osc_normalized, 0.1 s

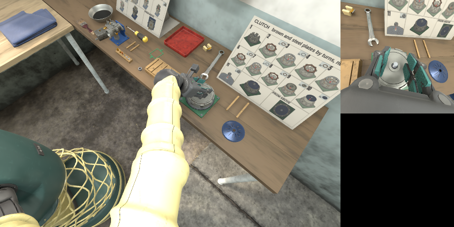R 869 -257 101, 72 -18 -67, -24 -97 0, 45. Base. Camera 507 -465 691, 27 33 -91, 74 -67 -2

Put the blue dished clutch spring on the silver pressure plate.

[-0.011, -0.018, 0.095, 0.000, 0.000, 0.000, -0.52, 0.000, 0.000, 0.000]
